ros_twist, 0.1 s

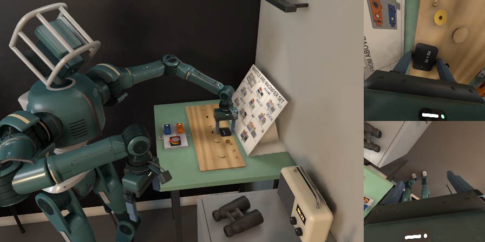R 495 -223 260, 0 0 -100, 0 -100 0, 110. L 478 525 20, 0 0 -100, -85 -53 0, 64. Base. Camera 871 -718 904, -38 75 -54, 90 43 -4

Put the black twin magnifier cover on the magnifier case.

right_twist: {linear: {x: 0.000, y: 0.000, z: 0.000}, angular: {x: 0.00, y: 0.00, z: 0.00}}
right_gripper: {position: 0.110}
left_twist: {linear: {x: 0.004, y: -0.008, z: -0.001}, angular: {x: 0.00, y: 0.00, z: 0.00}}
left_gripper: {position: 0.024}
cmd_vel: {linear: {x: 0.000, y: 0.000}, angular: {z: 0.00}}
